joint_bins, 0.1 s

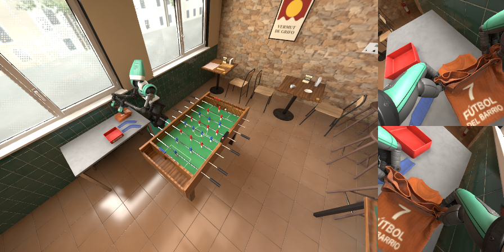R joints 23 16 -1 107 25 -98 -1, 495 -231 148, -18 4 -98, 96 21 -17, 0, tips 15 34 126, 25 49 125, 3 50 127, -13 47 121, -28 49 109. L joints 41 8 -50 100 18 -91 65, 468 -76 143, -15 -28 -95, -98 -7 18, 0, tips 13 -45 123, 24 -55 127, 4 -44 124, -13 -47 122, -27 -49 109. Torso joints 304. Base. Camera 634 1816 1436, -41 -53 -74, -74 67 -6

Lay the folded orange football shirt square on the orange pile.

134 127 125 116 127 127 128 0 128 127 128 128 128 128 128 128 128 128 128 128 128 128 128 130 126 131 119 133 130 125 0 128 128 128 128 128 128 128 128 128 128 128 128 128 128 128 128 128 128 128
